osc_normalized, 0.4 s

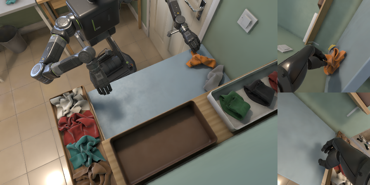R 516 -234 157, 4 0 -100, 99 -13 4, 30, tips 15 24 124, 21 69 125, 4 69 125, -12 70 122, -28 72 110. L 603 395 69, 76 11 -64, -61 45 -65, 0, tips 15 -44 126, 21 -58 127, 4 -54 125, -12 -55 122, -28 -49 109. Base. Camera 971 -322 1043, -33 22 -92, 60 80 -3

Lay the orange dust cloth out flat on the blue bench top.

[0.000, 0.002, 0.000, 0.000, 0.000, 0.000, 0.38, 0.000, 0.000, 0.000, 0.000, 0.000, 0.000, 0.000, 0.000, 0.000, 0.000, 0.000, 0.000, 0.000, 0.000, 0.000, -0.002, -0.043, 0.081, -0.067, 0.041, 0.045, 1.00, -0.001, -0.042, -0.013, 0.000, 0.023, -0.006, 0.000, 0.022, 0.001, 0.000, 0.028, 0.001, 0.000, 0.000, 0.000, 0.000, 0.000, 0.000]
